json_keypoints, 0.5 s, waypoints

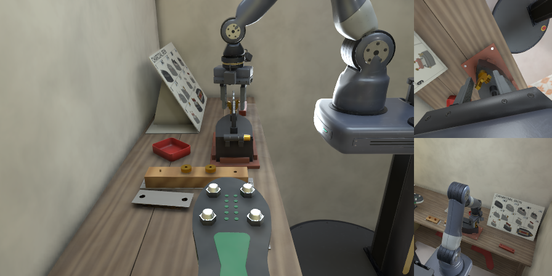R 440 5 118, -1 0 -100, -96 27 1, 47. Base. Camera 452 925 412, 7 -91 -40, -100 -7 -4
{"arm": {"points": [440.6, 5.5, 238.4, 472.2, -3.8, 118.2, 407.3, 14.7, 118.6]}, "base": [0.0, 0.0, 0.000]}

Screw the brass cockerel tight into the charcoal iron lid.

{"arm": {"points": [440.1, 6.2, 238.1, 462.2, 30.7, 117.9, 416.8, -19.2, 118.3]}}
